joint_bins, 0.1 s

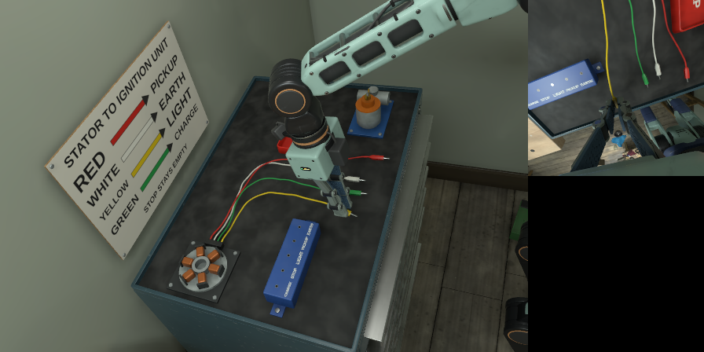R joints -38 44 -13 73 13 75 24, 495 299 1037, -19 -2 -98, -1 -100 3, 9. Torso joints 424. Camera 264 782 1742, 43 -53 -74, -88 -43 -20

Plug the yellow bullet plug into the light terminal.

119 121 124 137 122 115 137 0 128
